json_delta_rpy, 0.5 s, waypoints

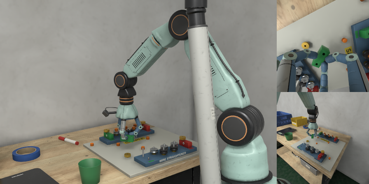R 436 131 74, 0 -1 -100, 59 -81 0, 18, tips 0 -23 134, 9 10 129, -9 10 129. Base. Camera -599 803 509, 80 -57 -19, -58 -81 -2

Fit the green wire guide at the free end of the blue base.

{"arm": {"position": {"x": -84.6, "y": 3.2, "z": 22.3}, "rotation": {"roll": -0.1, "pitch": 0.1, "yaw": -18.6}, "grip": 0.01, "thumb": {"thumb_x": 0.0, "thumb_y": 15.0, "thumb_z": -9.0}, "index": {"index_x": -5.8, "index_y": -8.0, "index_z": -6.9}, "middle": {"middle_x": 5.8, "middle_y": -8.0, "middle_z": -6.9}}, "base": {"forward": -0.1, "left": -0.2, "turn_left": 0.0}}
